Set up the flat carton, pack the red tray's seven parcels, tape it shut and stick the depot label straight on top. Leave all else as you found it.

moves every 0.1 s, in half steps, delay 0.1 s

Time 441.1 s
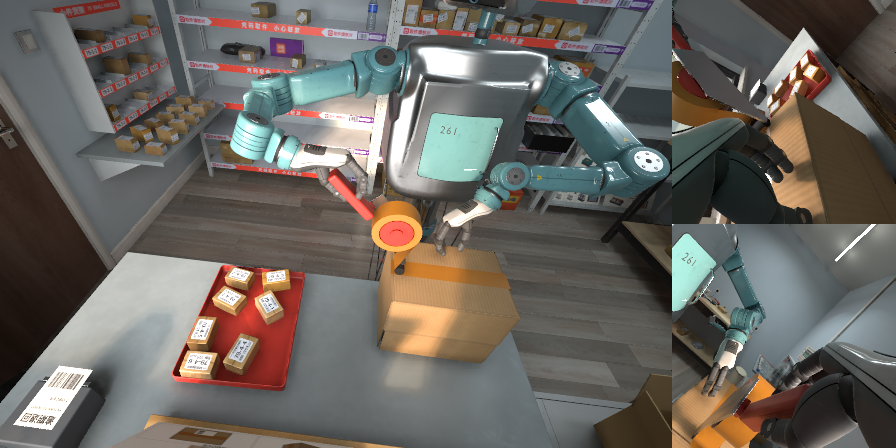C541 R511594383553584491583446489017t516532624i522563625m505564625e464571455 L584641393502596473597504523040t515481625i521425626m504425626e679586406

R453506502497500472500 Lt510502500
R465504503494500465500i498481493m500490496e508530496
R478498500497500469500e511532495
R491498499498500484500t505529489i498484494m500492496
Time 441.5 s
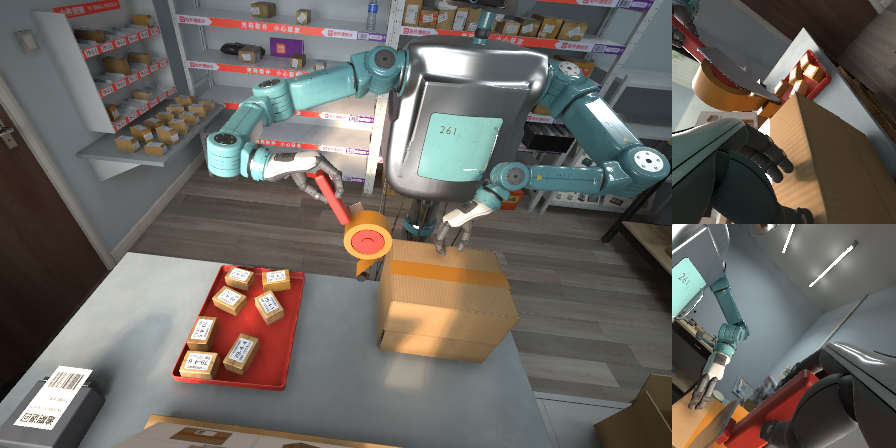C541 R503595384570570489570429491017t515530624i522561625m504563625e465575456 L584641393502596473597504523041t516482624i521425626m504425626e679585406

Lt508500501
R501498498499500497500
hold
hold
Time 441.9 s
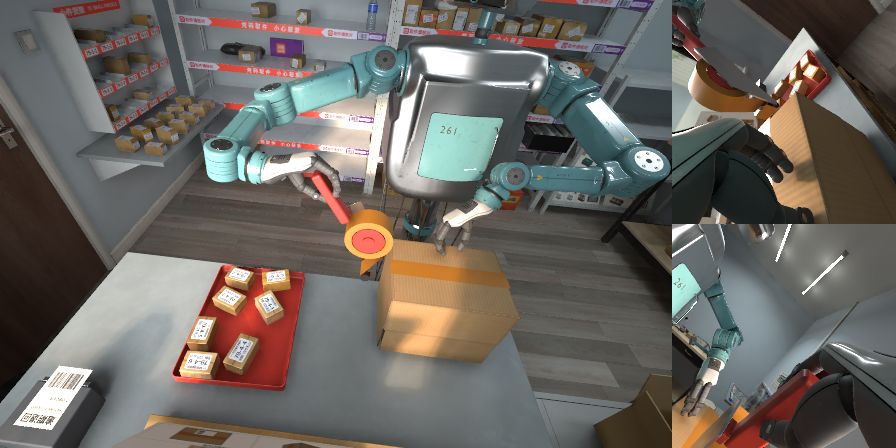C541 R502595384572568489567427491017t516530624i521561625m504562624e466577455 L584641393502596473597504523041t516481625i521425626m504425626e679585406

R498510499498500482500e511528495
R496520499497500469500e519550489 Lt507500500
R496518499498500474500e515540491
Re506516494
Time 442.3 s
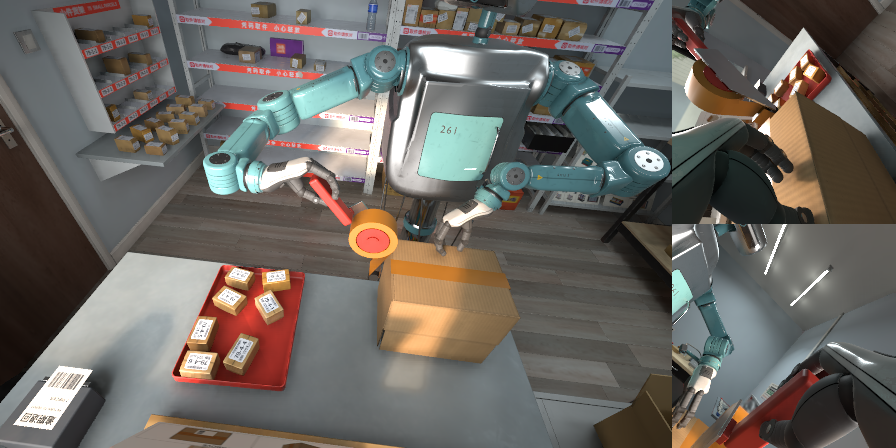C541 R502597384581558488558419492017t516530625i521561625m504562624e468582454 L584641393502596473597504523041t516481624i521425626m504425626e679585406

hold
hold
R507506497499496497500
R513512494501494496500 Lt506500501
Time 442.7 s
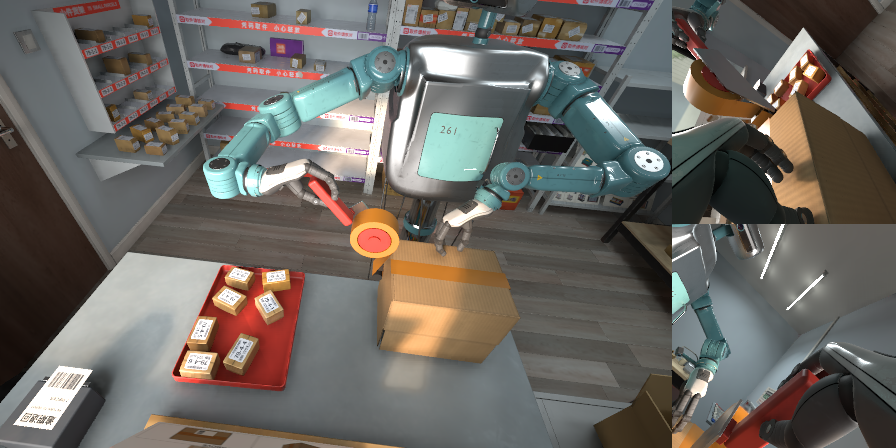C541 R502598384582557488556418493017t516530625i521561625m504562624e469585453 L584641393502596473597504523041t516481624i521425626m504425626e679585406

R518514495500494493500e517526485
R516510494499496487500e519532486
R512508496499498480500t503529489e522536488
R507504497498498474500e524536489
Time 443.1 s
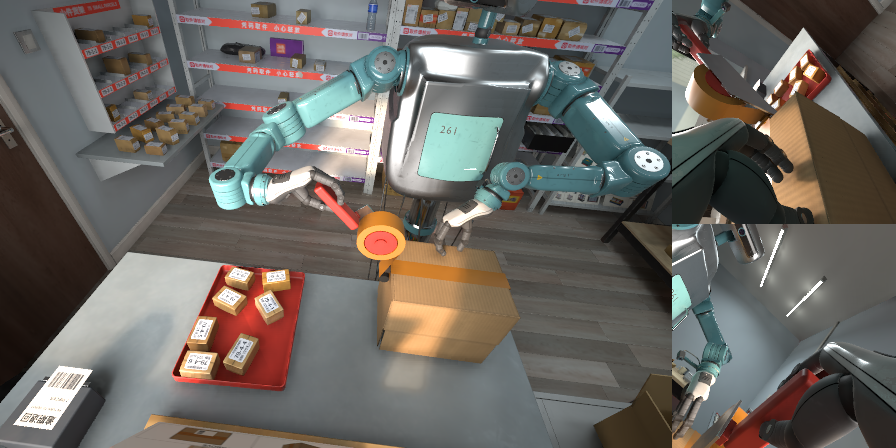C541 R505600383585552491552415495018t516529625i521561625m504562624e471589451 L584641393502596473597504523041t515481625i521425626m504425626e679585406

R507504497i500485495m500495498
R509500497499498487500 Lt507498500
Ri499488495 L504520501t507498500
hold
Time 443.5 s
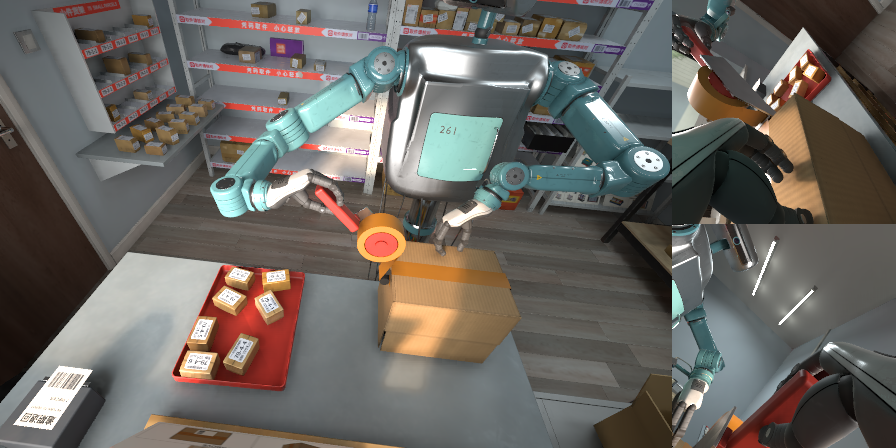C541 R506601383588547491547412495019t515526625i521559624m504560624e474592450 L584641393502596473597504523041t515482625i521425626m504425626e679585406

R507502497
R508512498e515520496
R508524498e523530491 Lt507498500
R510530499499498490500e527534489
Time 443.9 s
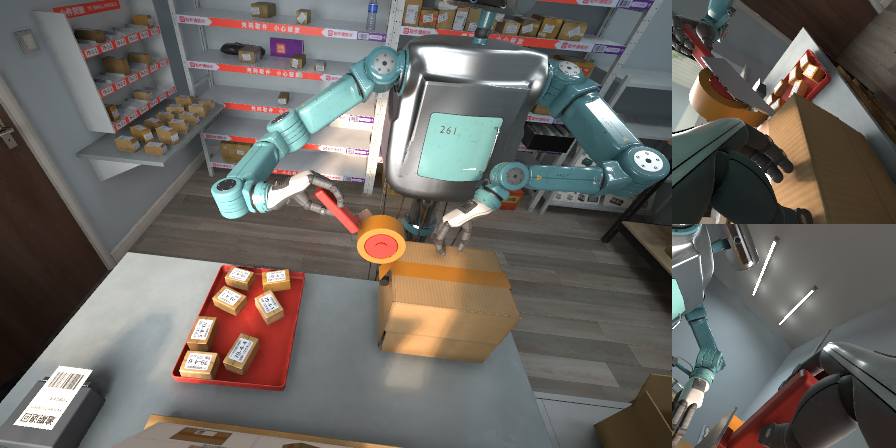C541 R506603383588547491547412495019t515526625i520560623m504560624e475594449 L584641393502596473597504523041t515481624i521425626m504425626e679585406

R511528498e525530488
R511506498501498506500e506508499
R513482499503498521500
R508464498503498528500 L503516499
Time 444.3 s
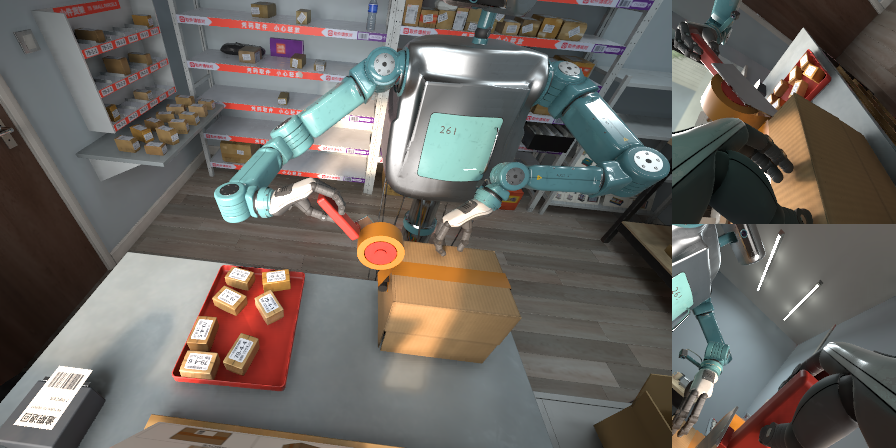C541 R507605383583555492555417495018t515528625i520560624m504561624e475595450 L584641393502596473597504523041t515481624i521425626m504425626e679585406

R500454500503500531500t505533487i500487496 L503512499t507501501i500497500m500497500
R488434499505500532500 L500500500t507503501i499496500m500496500
R480418501505500532500 L500484500t507504501
R482414502503500531500 L500456500t505504501i500499500
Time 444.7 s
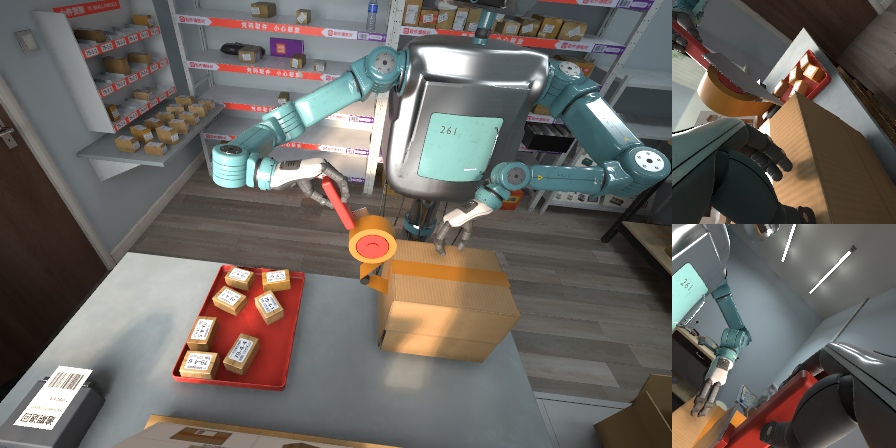C541 R505593383566575495575434492018t515528625i520561624m504562624e470585451 L584639393502597474597504523046t521483625i521422626m504422626e679585406

R487420501502500533500 L500428500t497502500
R494436501502500533500 L500408500t494501500
R500452500505500529500 L500404500t494500499e499436483
R503472499503500517500 L499436502
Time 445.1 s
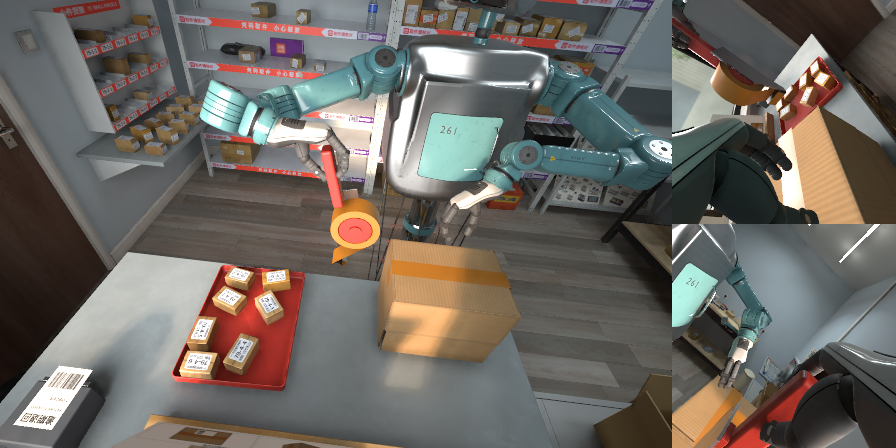C541 R503580383545589497589455491018t515529625i520561624m504562624e468575447 L584622393501596474597505523048t517485625i521422626m504421626e680574403

hold
R500498500500500500500
L500500500
hold
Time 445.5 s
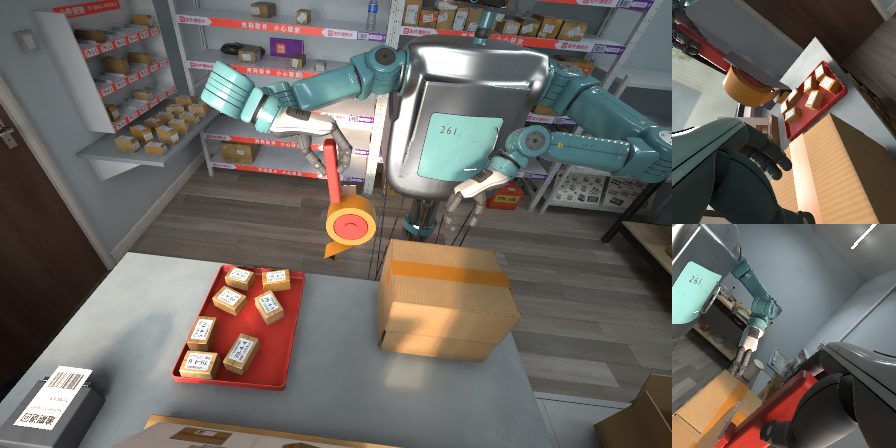C541 R503579383542591498590458491018t515529625i520561625m504562624e469574446 L584619393501597474597505523048t516485624i521422626m504421626e680572402

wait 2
R501498503
hold
R502496501
hold
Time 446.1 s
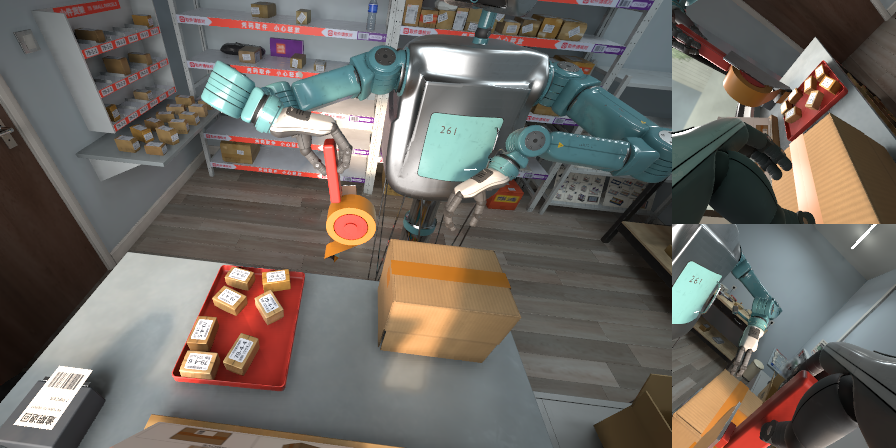C541 R503579383542591498590458491018t515529625i520561625m504562624e468574446 L584619393501597474597505523048t516485624i521422626m504421626e680572402

hold
hold
R493518500498500484500 L500526500i500501500m500501500
R486536500498502467500e496522521 L498552499t500492499i500505499m500503499
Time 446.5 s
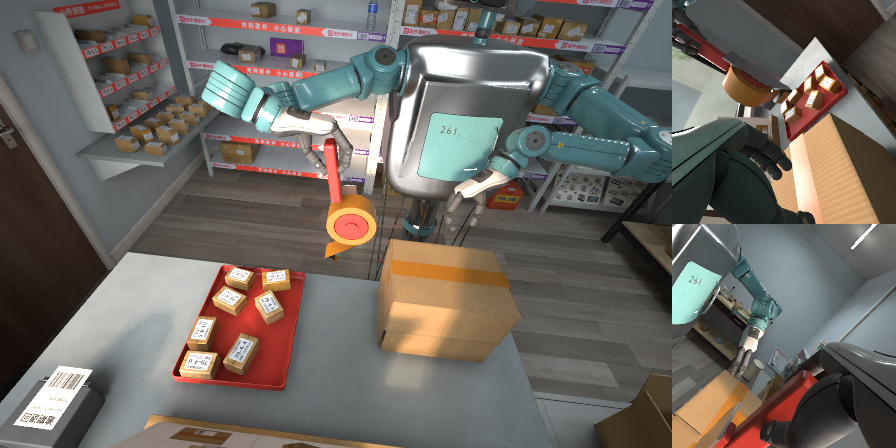C541 R503580383546589497588454491018t515529625i520561625m504562624e468575447 L584621393501597474597505523048t516485624i521422626m504422626e680573402

R483546501498502460500e500532522 L497564501t499498500i500503500m500503500
R483544501495502461500 L497564501t500495500i500503500m500502500
R488546499495500461500 L497560501500498500500t501487498i500509499m500506499
R496546499498500460500 L500558500t500498500i500502500m500502500
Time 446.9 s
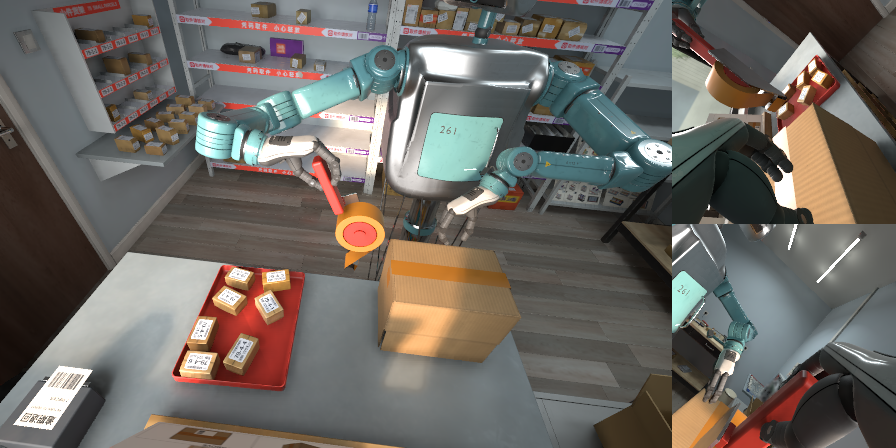C541 R500589383569572494572431492018t515529625i520561624m504562624e470583450 L584634393502597474597505524037t516478624i521427625m504425625e679582404

R506550499498500460500 L500552500t499503500i500498500
R510550499495500463500 L500544500t499507501m500498500
R508532498497500476500 L499526502m500499500
hold
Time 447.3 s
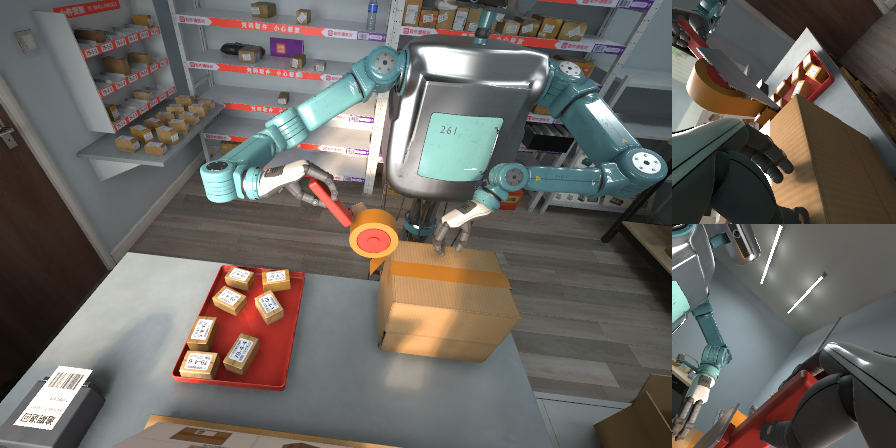C541 R502598383584554493554416493018t515529625i520561624m504562624e473591449 L583641393501596474597505524038t512479623i521426625m504426625e678586406

R501500498 Lt504503501
hold
R503498499 Lt505503501
R514498497501500496500 Lt506504502
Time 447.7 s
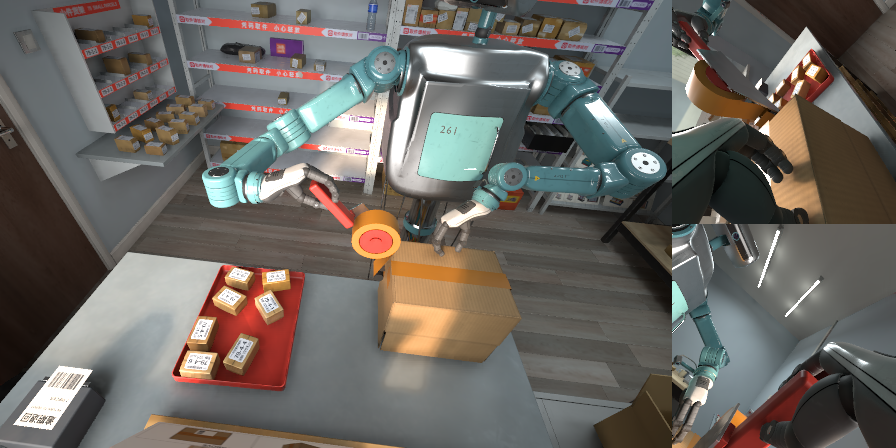C541 R502598383584553493553415493018t515529625i520561624m504562624e474592448 L583641393502596474597505524038t512479623i521426625m504426625e678587406

R527500496499500490500 Lt507504502i501499501
R527502496498500482500
R518504498498502474500 Lt508505501
R512502496498502477500t505533488m501496499e518528498 Lt508505501
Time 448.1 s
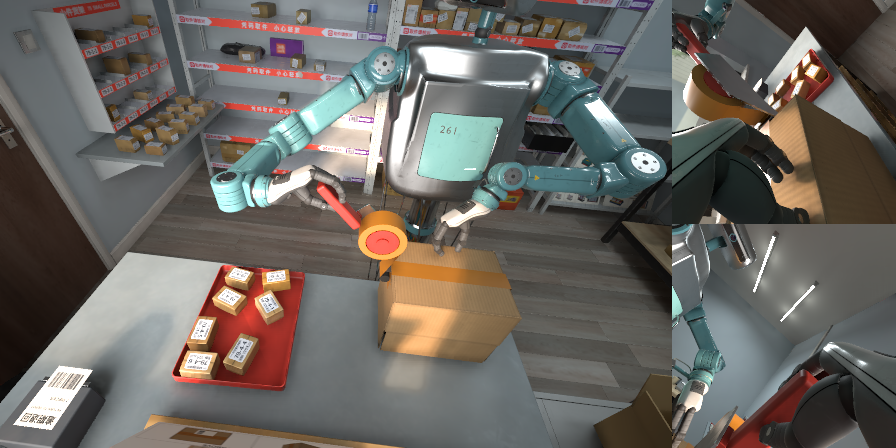C541 R507599383588546492546411493019t514526625i520560624m504560624e476596450 L583641393502596473597505524039t512480624i521427626m504426625e678586406

Ri500489496m501498499e515520496 Lt509504501
Lt509502501i500497500
hold
R506496499498498492500 Lt509502501
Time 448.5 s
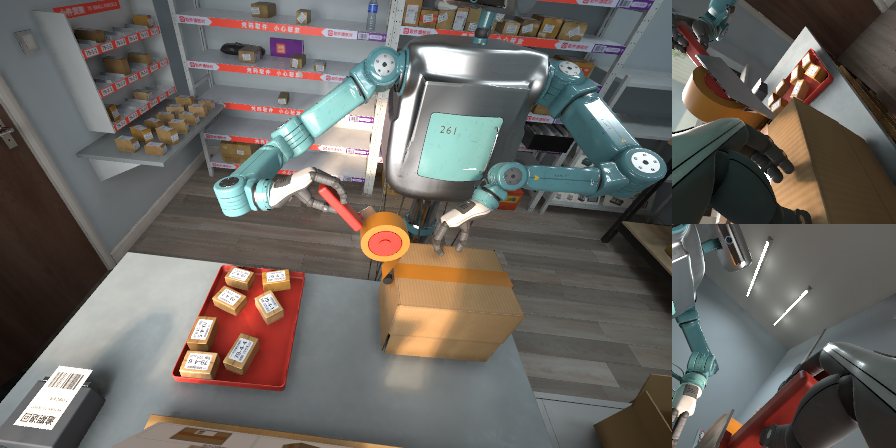C541 R507599382589545491544411493020t513525625i520559623m505561624e477597450 L583641393502596473597504524041t513482625i521426626m504426625e678586406

R510486499501498506500
R513474499501498520500 Lt510501500i500501500
R510468499503498528500
R504464498503500531500t507534486i500488496m500495498 L507514500t510504500i500498500m500497500
